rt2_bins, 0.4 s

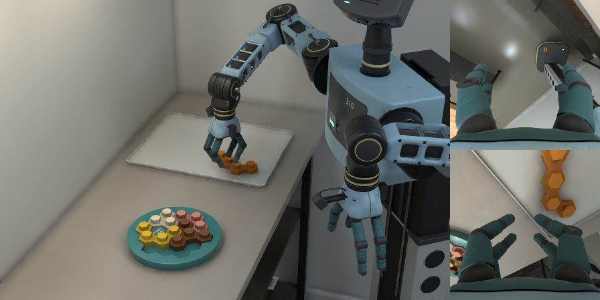R 308 -335 84, 0 0 -100, -97 -24 0, 30, tips 19 -23 131, 19 23 131, -19 23 131, -19 -23 131. L 279 401 319, 0 0 -100, 0 -100 0, 112, tips 19 66 131, 19 -66 131, -19 -66 131, -19 66 131. Base. Camera 819 1384 1174, -24 -82 -51, -96 29 -1

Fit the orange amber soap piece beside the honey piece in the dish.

0 106 97 117 128 127 138 187 128 128 128 128 128 128 128 128 128 128 128 128 128 128 128 128 128 128 0 128 128 128 128 128 128 128 128 128 128 128 128 128 128 128
